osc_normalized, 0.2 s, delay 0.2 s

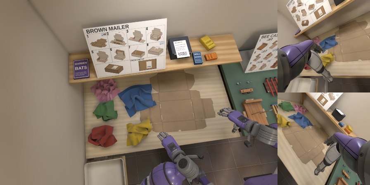R 419 -273 289, 0 0 -100, 100 0 0, 96, tips 15 -12 123, 21 106 124, 4 106 125, -13 107 122. L 479 66 281, 0 0 -100, -100 0 0, 96, tips 15 12 123, 21 -106 124, 4 -106 125, -13 -107 122. Base. Camera 533 211 1216, 28 -15 -95, -49 -87 -1

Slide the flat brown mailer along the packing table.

[0.000, 0.000, 0.000, 0.000, 0.000, 0.000, -1.00, 0.000, 0.000, 0.000, 0.000, 0.000, 0.000, 0.000, 0.000, 0.000, 0.000, 0.000, 0.000, 0.000, 0.000, 0.000, 0.000, 0.000, 0.000, -1.00, 0.000, 0.000, 0.000, 0.000, 0.000, 0.000, 0.000, 0.000, 0.000, 0.000, 0.000, 0.000, 0.099, -0.031, -0.157]
